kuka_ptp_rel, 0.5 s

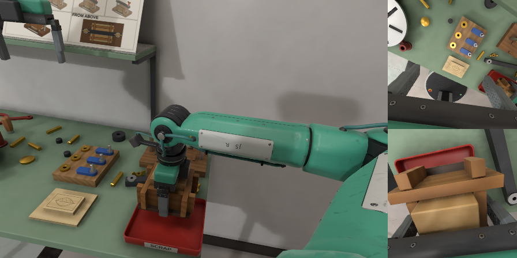R joints 82 60 -92 120 -99 84 -11, 487 -279 87, 1 -1 -100, 95 -31 1, 99. L joints 115 13 -100 64 114 -97 50, 683 46 374, 0 0 -100, 0 -100 0, 110. Torso joints 592. Camera 119 -240 503, 84 -19 -50, -17 -98 10

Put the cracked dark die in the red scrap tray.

R: PTP_REL {A1 -2.63, A2 0.57, A3 -1.16, A4 1.76, A5 -3.15, A6 -1.96, A7 1.66}
R: GRIP(89.5)
L: PTP_REL {A1 0.00, A2 0.04, A3 0.00, A4 0.05, A5 0.00, A6 0.01, A7 0.01}
